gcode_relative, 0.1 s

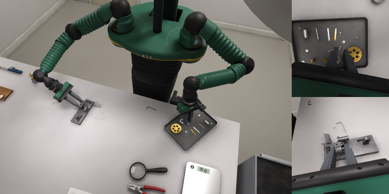R 464 -325 42, 4 75 -66, 100 -5 0, 24. L 387 289 73, 16 14 -98, 67 -75 0, 16. Base. Camera 893 231 985, -53 -18 -83, -33 95 0

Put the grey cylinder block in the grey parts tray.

T1 G91 G1 X0.3 Y0.1 Z3.5 A0.0 B0.0 C0.0 S18.4
T2 G91 G1 X-4.3 Y13.6 Z10.9
